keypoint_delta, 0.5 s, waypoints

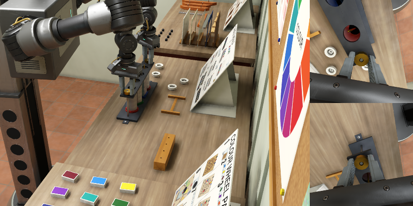R -96 727 1283, 1 100 0, -93 1 37, 29. L -19 727 1578, 0 100 0, -65 0 76, 29. Base. Camera 860, 1 52 85, 100 -2 0

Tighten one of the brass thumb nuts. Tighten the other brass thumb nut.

R499500500514500494487500507 L500499501490501511508501488 B500500500
